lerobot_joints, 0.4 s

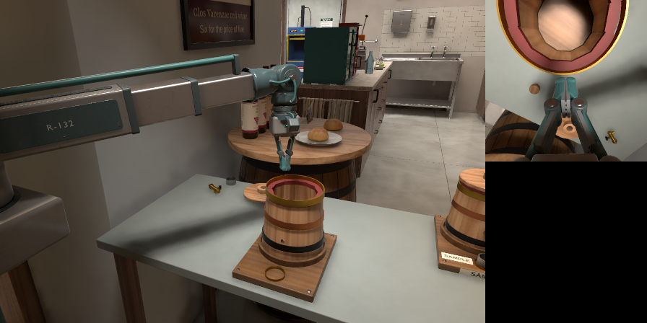R joints 38 94 121 121 -8 -97 106, 578 -446 221, -11 -8 -99, -58 82 0, 0. Torso joints 702. Base. Camera -225 -718 557, 84 42 -36, 44 -90 -2
{"j1.pos": 37.7, "j2.pos": 94.5, "j3.pos": 120.9, "j4.pos": 120.9, "j5.pos": -7.5, "j6.pos": -96.8, "j7.pos": 106.2, "grip.pos": 0, "t1.pos": 702.2, "forward.pos": 0.0, "left.pos": 0.0, "turn_left.pos": 0.0}

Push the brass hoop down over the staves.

{"j1.pos": 37.5, "j2.pos": 94.6, "j3.pos": 95.5, "j4.pos": 95.5, "j5.pos": -7.6, "j6.pos": -93.5, "j7.pos": 80.8, "grip.pos": 0, "t1.pos": 702.2, "forward.pos": 0.0, "left.pos": -0.1, "turn_left.pos": 0.0}
